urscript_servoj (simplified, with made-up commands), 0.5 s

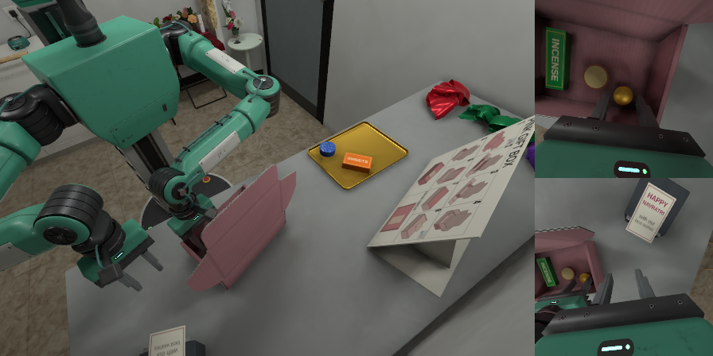R joints 79 56 -67 109 -99 99 -129, 585 -302 180, 18 1 -98, -2 -100 -1, 41. L joints 81 -1 -89 86 68 -89 87, 553 -146 55, 21 0 -98, -1 -100 0, 46. Torso joints 547. Base. Camera 933 -253 695, -46 44 -77, 77 63 -9
right: servoj([1.3843, 0.9739, -1.1675, 1.9068, -1.7339, 1.7212, -2.2437])
right: rq_move(161)
left: servoj([1.4134, -0.0155, -1.5612, 1.5036, 1.1946, -1.5599, 1.5108])
left: rq_move(147)
set_torso([0.547])
set_base([0.000, 0.000, 0.0000])

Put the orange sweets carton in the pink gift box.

right: servoj([1.3865, 0.9727, -1.1667, 1.9059, -1.7323, 1.7239, -2.2434])
left: servoj([1.5046, 0.1623, -1.4927, 1.6536, 1.2922, -1.6309, 1.4901])
set_torso([0.545])
set_base([0.000, 0.000, 0.0001])
